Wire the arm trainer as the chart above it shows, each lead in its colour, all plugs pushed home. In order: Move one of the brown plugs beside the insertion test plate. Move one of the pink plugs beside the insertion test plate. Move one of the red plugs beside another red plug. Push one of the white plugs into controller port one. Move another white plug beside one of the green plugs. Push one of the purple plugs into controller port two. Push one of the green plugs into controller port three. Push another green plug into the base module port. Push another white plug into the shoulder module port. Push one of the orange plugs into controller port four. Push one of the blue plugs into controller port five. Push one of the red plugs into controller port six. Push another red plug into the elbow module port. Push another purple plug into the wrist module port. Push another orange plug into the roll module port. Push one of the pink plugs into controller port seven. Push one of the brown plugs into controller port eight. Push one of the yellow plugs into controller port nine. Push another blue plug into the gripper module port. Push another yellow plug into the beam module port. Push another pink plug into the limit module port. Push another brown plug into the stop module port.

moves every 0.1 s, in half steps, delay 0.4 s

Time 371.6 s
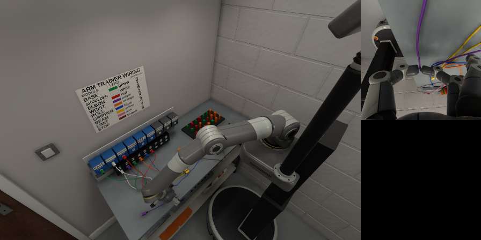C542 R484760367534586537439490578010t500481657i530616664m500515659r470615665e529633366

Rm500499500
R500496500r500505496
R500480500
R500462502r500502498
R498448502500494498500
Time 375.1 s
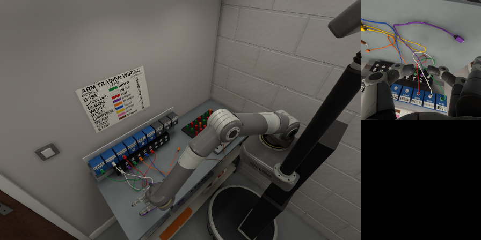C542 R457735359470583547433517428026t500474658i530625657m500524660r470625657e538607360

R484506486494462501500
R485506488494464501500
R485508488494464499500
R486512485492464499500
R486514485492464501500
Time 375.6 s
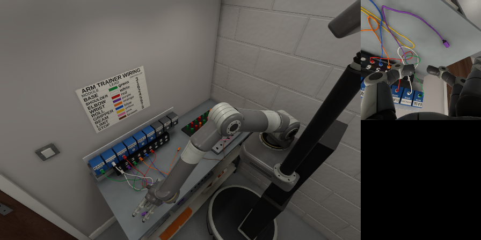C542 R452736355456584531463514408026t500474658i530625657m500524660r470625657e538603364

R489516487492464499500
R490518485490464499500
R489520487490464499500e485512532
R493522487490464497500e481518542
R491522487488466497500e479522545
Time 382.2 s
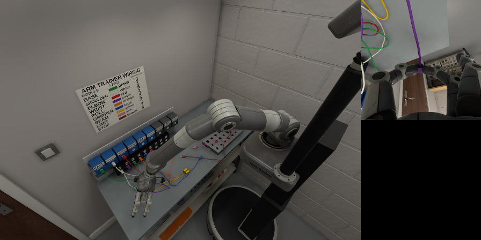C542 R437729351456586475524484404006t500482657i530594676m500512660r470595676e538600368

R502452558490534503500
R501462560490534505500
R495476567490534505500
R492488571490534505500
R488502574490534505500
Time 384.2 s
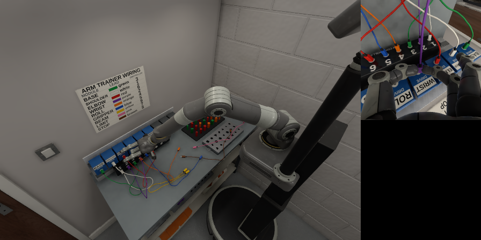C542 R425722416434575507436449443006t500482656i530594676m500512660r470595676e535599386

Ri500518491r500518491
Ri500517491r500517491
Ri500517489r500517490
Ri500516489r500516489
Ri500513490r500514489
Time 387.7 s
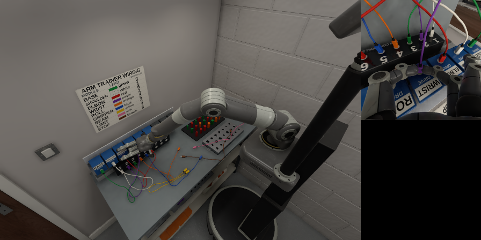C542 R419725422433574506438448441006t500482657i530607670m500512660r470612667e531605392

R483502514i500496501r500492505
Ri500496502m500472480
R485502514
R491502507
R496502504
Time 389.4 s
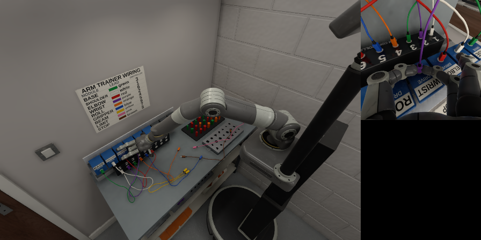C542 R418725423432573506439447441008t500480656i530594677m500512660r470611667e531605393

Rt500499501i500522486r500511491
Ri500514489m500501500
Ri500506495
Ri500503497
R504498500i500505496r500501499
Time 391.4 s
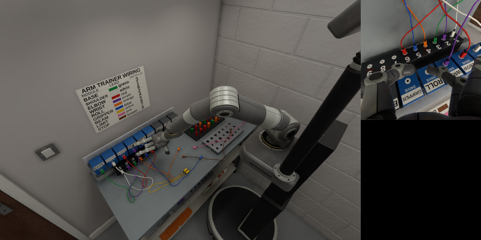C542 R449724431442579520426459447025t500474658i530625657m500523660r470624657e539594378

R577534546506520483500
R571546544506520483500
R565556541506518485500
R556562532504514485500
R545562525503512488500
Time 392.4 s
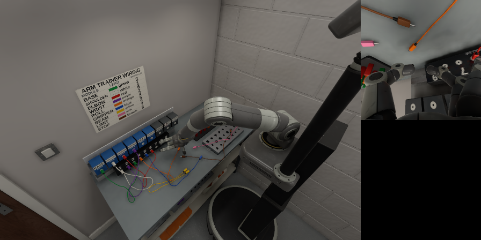C542 R489747455476586545405488472025t500474658i530625657m500523660r470624657e533605377

hold
R500512502500502500500
R499528506500506500500
R497542508502506500500
R495550509502506500500
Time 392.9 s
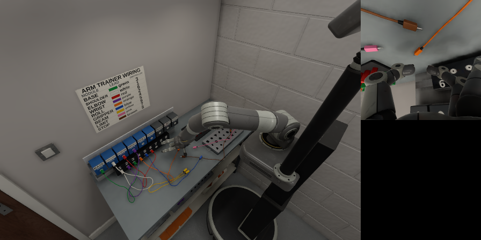C542 R491751456479586546404490475025t500474658i530625657m500523660r470624657e532609377

R496548504500506500500
R498542504
R498534502
R500526500500500500500
R500514500
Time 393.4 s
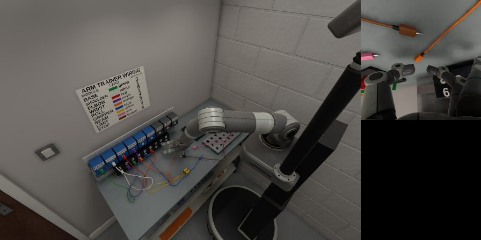C542 R490760458482586548403491479025t500474658i530625657m500523660r470624657e529618377

R500510498
Rt500499502
Rt500498503
Rt500501503m500496500
R498510500t500503502m500495500
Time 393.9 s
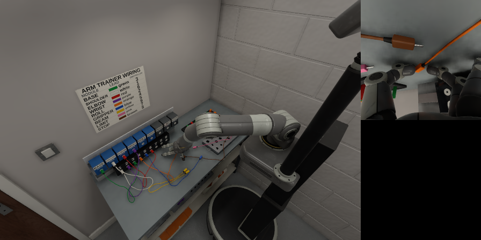C542 R490767459483586548402491481024t500476656i530625657m500523660r470624657e527625378

R496512502m500495500
Rt500502502m500495500
Rm500495500
Rt500501503m500495500
Rt500497502m500499499
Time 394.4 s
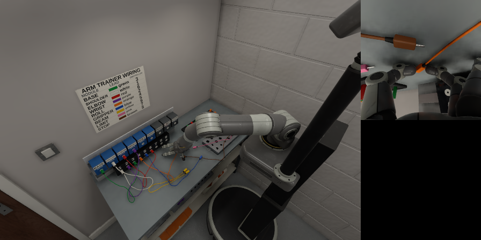C542 R491768459483586548402492481018t500478656i530625657m500520660r470624657e527625379

Rt500503499i500497503m500490494r500497503
Rt500510496i500493506m500481488r500494505
Rt500515493m500475483r500493506
Ri500492507m500478486r500492506
Rt500516493m500476485r500492506
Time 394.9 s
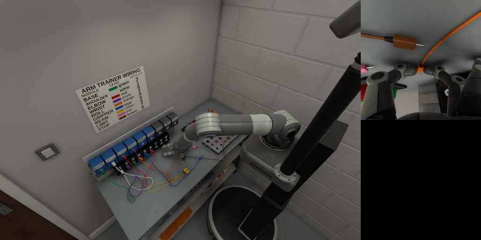C542 R490768459483586548402492481012t500479655i530625657m500515660r470624657e526625379

Ri500493506r500492506
Rt500516493i500490508m500475484r500492505
Ri500490508r500492505
Rr500492505
Rr500492505
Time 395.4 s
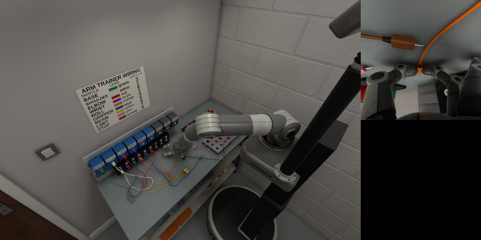C542 R490768459482586547402490480007t500481655i530622659m500511658r470613666e526625379

R502500500i500490508r500492504
R502488502
R502470504i500490508
R502458502i500491506r500497501
R500454500t500513493m500478486r500496502
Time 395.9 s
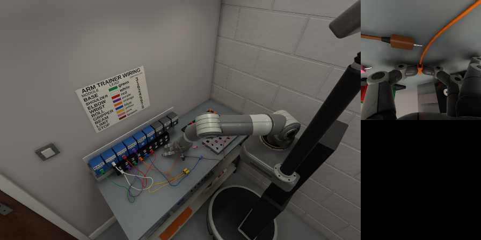C542 R490768459481586547403490480006t500482655i530620661m500512659r470601674e527625378

R502460500t500509495i500494504m500483490r500493503
R500476500t500506497i500492504m500488494
Ri500495503r500498500
Ri500499500r500502499
Ri500498500r500504499
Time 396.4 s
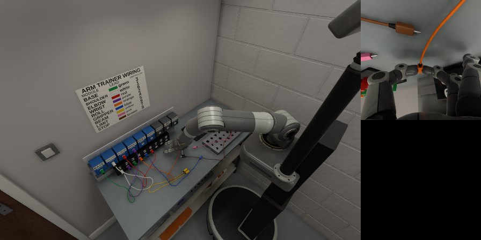C542 R490758459482586548402491480006t500482656i530607670m500512659r470594677e528617379

R500498498
R499484494i500496502r500501499
R497466490i500495502r500500499
R492440481498494504500
R487422471499488508500
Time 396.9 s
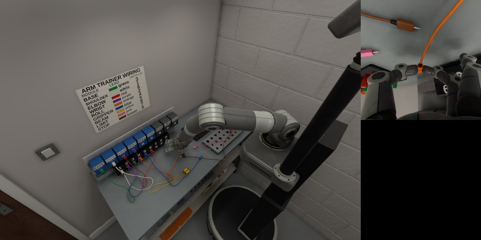C542 R490756459483586548402491481007t500481656i530600674m500512660r470593677e529614380

R480412462497484512500t500508496m500487493r500501500
R471412457496480517500t500510495m500484491e544440457
R463418454496478519500t500511494m500482489e544450457
R458424448496476517500t500513493m500479487e543454467
R448430447494476517500t500515492m500477485
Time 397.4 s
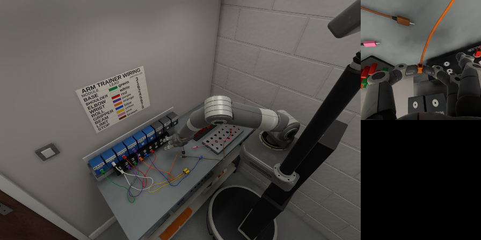C542 R487742453476586546404486474007t500481656i530594676m500512660r470594676e534603377

R438438448492476519500t500516490m500474482
R426456454492476519500
R417472457490476517500m500474483
R408488466490478515500e479512526
R407502474490478515500e467530528
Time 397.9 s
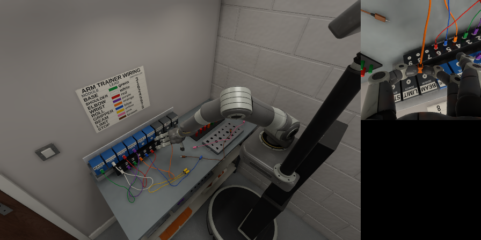C542 R475720439453582533416469456006t500482656i530594676m500512660r470594676e546588368

R409520482491480513500
R420530491493484511500
R441530498495490507500
R462524502496496504500
R482514502
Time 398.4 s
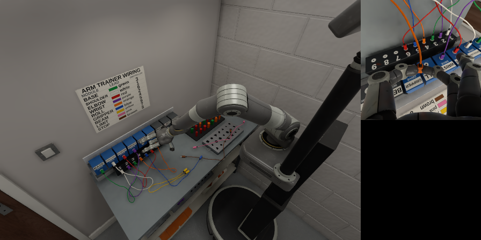C542 R450716429436575515432454443006t500482656i530594676m500512660r470594676e544588373

Rt500515491m500476485
Rt500513492i500499501m500479487r500499500
Rt500510494i500496502m500484491r500496502
Rt500506496m500489494
Ri500513494r500511495
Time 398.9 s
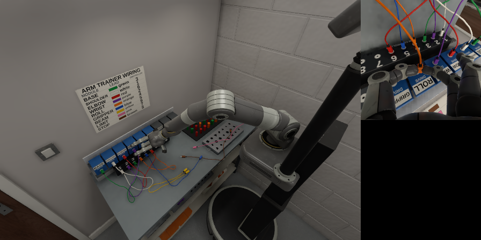C542 R438721428432573509438449440006t500482656i530594676m500512660r470594676e536598379

Rt500507496i500517491r500517491
Ri500517490r500517490
Ri500516489r500517489
Ri500516488r500516488
Ri500513490r500513491
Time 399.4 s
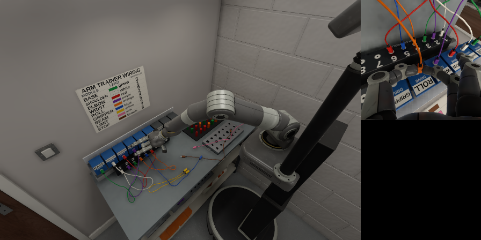C542 R438721428432573508438449440007t500482656i530599675m500512660r470598675e536598379

Ri500509493r500509493
Ri500505496r500505496
hold
hold
R495504507498496498500
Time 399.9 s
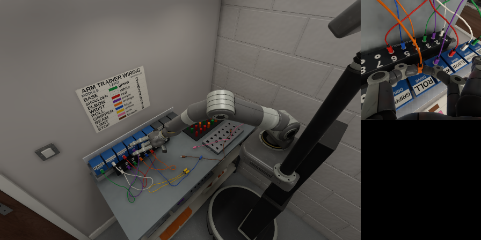C542 R438721428432573508438449440007t500482656i530623658m500512660r470623658e536598379

R487510513496494496500
R482512522493494495500
R482512522493494495500
R486508518e489514531
R489506513498498498500e494512515
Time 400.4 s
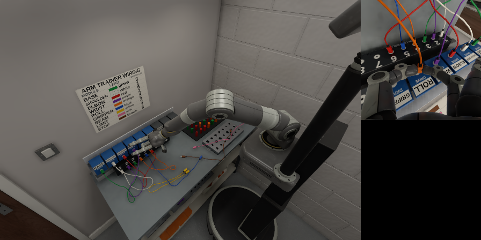C542 R438722429432573507439449440007t500482656i530626655m500512660r470625657e536598381

R491502509498498500500
R493500511
hold
hold
hold
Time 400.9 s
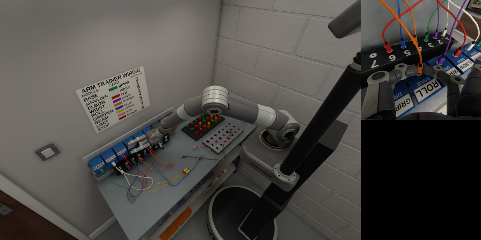C542 R433725433435576501439449439007t500482656i530626655m500512660r470625657e533601391

hold
R496500504t500500502i500498501m500499500r500499500
R494502505t500503500i500497503m500494497r500498502
Rt500507498i500494505m500487493r500496504
Rt500513494i500493506m500480488r500495504
Rt500515491i500493506m500476484r500492506
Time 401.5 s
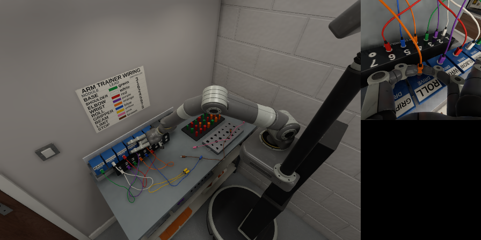C542 R433725434434575501440448439007t500482656i530626655m500512660r470625657e533601392

Rt500517490i500492506m500474482r500492506
Rt500517490i500492506m500473481r500492506
R494498505i500492506r500492505
R491498509i500492505r500492505
R489500511i500493504r500492505
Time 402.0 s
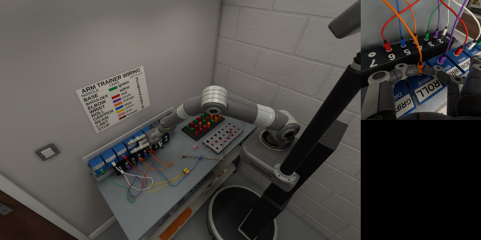C542 R433725434434575501440448439006t500482657i530618662m500512659r470617664e533602392

R487500513
R483500514i500494503r500492505
R482500516i500494503
R483502514i500494503r500492505
R485502512i500495502
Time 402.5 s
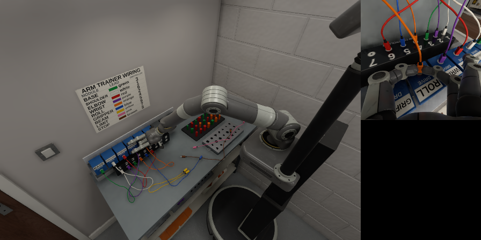C542 R432725435434575500440448439006t500482657i530606671m500512659r470614666e532602393

hold
R490502505i500497501r500492505
R496502500
R498502500
hold
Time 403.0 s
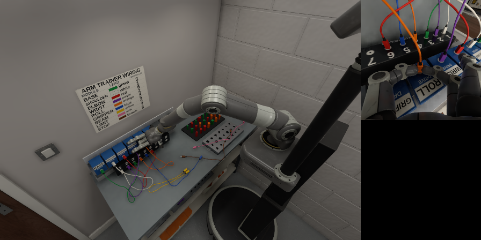C542 R432725436434575500440448439006t500482657i530598675m500512659r470613666e532603395

hold
R498500502t500509496m500485492r500496503
R498500502500500500500t500499500m500499500r500501500
R498500502t500498500m500501500r500499500
Rt500497500m500502500r500501499
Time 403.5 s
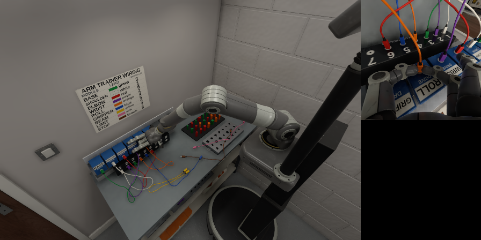C542 R432725436434575501440448439006t500482657i530595676m500511659r470612666e532602394

Rt500496500m500503499r500499500
R500500498t500495500i500509496m500507499r500503498
R503502494504506504500i500516491m500507500r500506495
R505502489509510505500t500500501i500517490m500504501r500510492
R505502491508508503500i500516489
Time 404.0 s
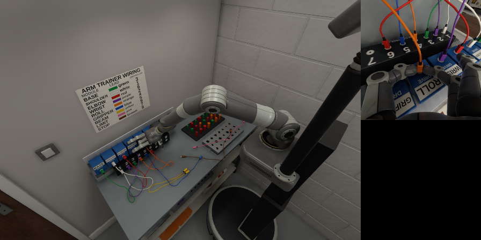C542 R431725436434575500440447439011t500479657i530595676m500514660r470613666e532602394

Ri500513491r500505496
Ri500510493
Rt500501500i500506495r500501499
Rt500504500i500503497m500496500r500501499
R502500498t500505500m500495500
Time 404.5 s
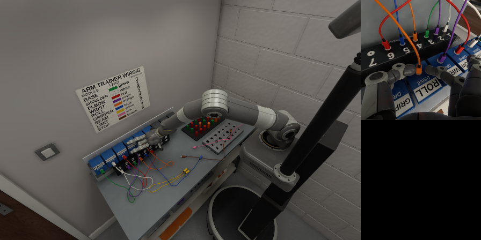C542 R432725434432573507439449440020t500477658i530616664m500520660r470623658e532603388

Rt500501500m500495500
Rt500499500m500495500
R500500498t500498500m500495500
Rm500495500
Rt500501499m500499499
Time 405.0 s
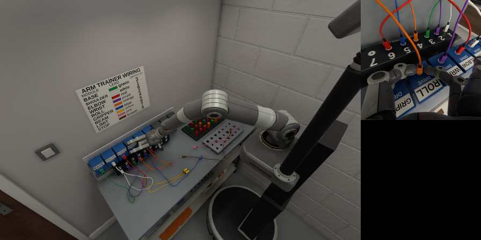C542 R432725435432573507438449440013t500480658i530624657m500517660r470624657e532603387

Rt500508496i500497503m500490494r500497503
Rt500515492i500494505m500480486r500494505
Rt500519489i500493506m500474481r500493506
Rt500517490i500492506r500492506
Rt500517491i500492506m500473482r500492506
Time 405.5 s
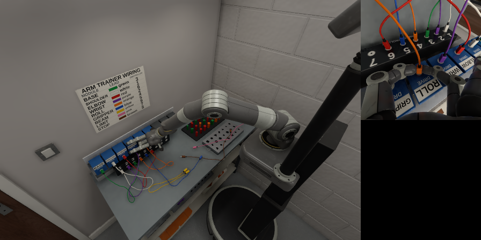C542 R432725435432573507438449440010t500478658i530624657m500512660r470624657e532603387

Ri500492506r500492506
Ri500492505m500473481r500492505
Rt500517490i500492505r500492505
Ri500492505r500492505
R502498502i500492505r500492505
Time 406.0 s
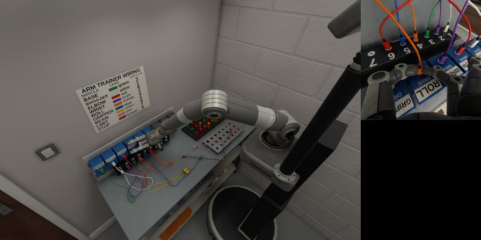C542 R432725435432573507439449440006t500481657i530613666m500511659r470615665e532603387

Ri500492504
hold
hold
Ri500497501r500492505
R500500504
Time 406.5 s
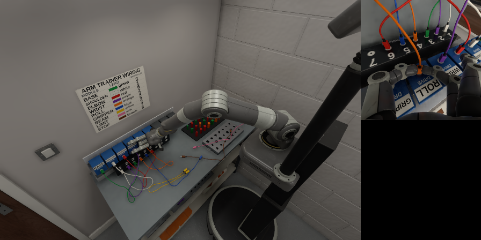C542 R432725435432573507439448440006t500481657i530601674m500511660r470613666e532603387

R497500506
R495500509
R491500511
R489500513
R488500515
R486500516
R486500516
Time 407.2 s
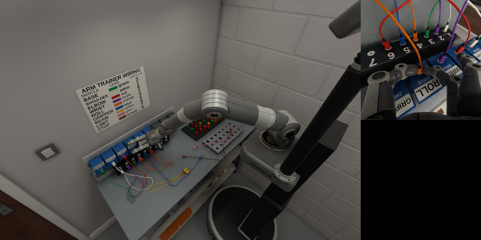C542 R432725435432573507439448440006t500481657i530595676m500511660r470613666e532603388

hold
R491500511
R497498506
R496498504
hold
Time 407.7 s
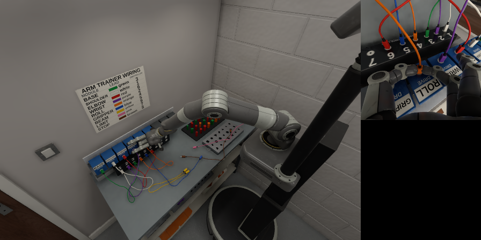C542 R432725435431572507439448440006t500481657i530595676m500511659r470613666e532604388

hold
Rt500516491m500475483r500494504
Rt500507496m500488493r500497502
Rt500499500m500499500r500499500
Rt500498500m500501500r500499500
Rt500497500m500502500r500500501
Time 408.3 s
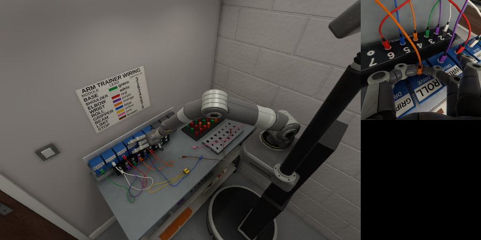C542 R432725435431572507439448440006t500481657i530595676m500511659r470613666e532603388

Rt500497500m500503500r500499501
Rt500492502i500511494m500511500r500503498
Rt500494501i500517491m500512500r500506496
Rt500498500i500517490m500508500r500510492
R500500500i500515490m500502500
Ri500513490
